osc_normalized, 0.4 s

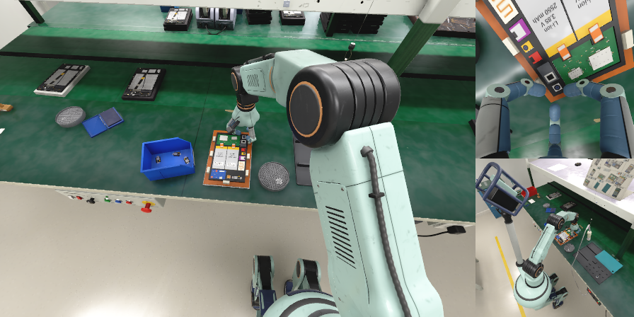R 534 228 38, 0 -2 -100, 87 50 0, 31, tips 0 -24 132, 20 12 132, -20 12 132. Base. Head 5 58. Camera 50 216 636, 53 5 -85, 9 -100 0

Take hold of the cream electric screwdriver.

[-0.002, 0.020, 0.021, 0.028, 0.001, -0.001, 0.54, 0.000, -0.010, 0.009, 0.006, 0.003, 0.010, -0.006, 0.003, 0.010, 0.000, 0.000, 0.000, 0.000, 0.000]
